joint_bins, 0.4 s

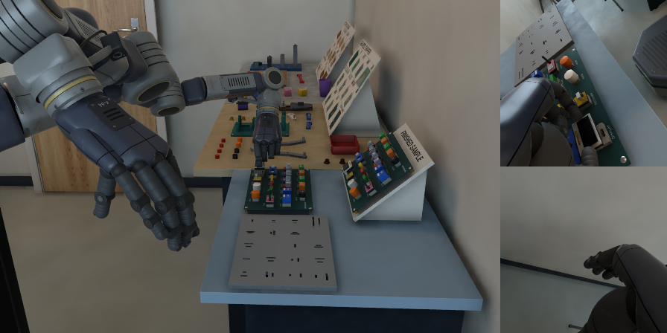R joints -46 100 52 127 -88 -97 -62, 369 -291 1099, 0 0 -100, 94 -34 0, 96, tips 15 -12 123, 21 106 124, 4 106 125, -13 107 122, -28 104 102. L joints 66 69 -62 36 88 -109 -117, 419 506 838, -3 -2 -100, -3 100 -2, 21, tips 17 -22 107, 17 -71 107, 6 -45 63, -10 -43 56, -22 -42 51. Torso joints 541. Base. Camera 546 -759 1355, -11 92 -38, 99 11 -3

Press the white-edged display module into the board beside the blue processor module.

128 128 128 128 128 128 128 255 128 128 128 128 128 128 128 128 128 128 128 128 128 128 128 124 126 129 117 128 127 113 17 128 128 128 128 128 128 128 128 128 128 128 128 128 128 128 128 128 128 128
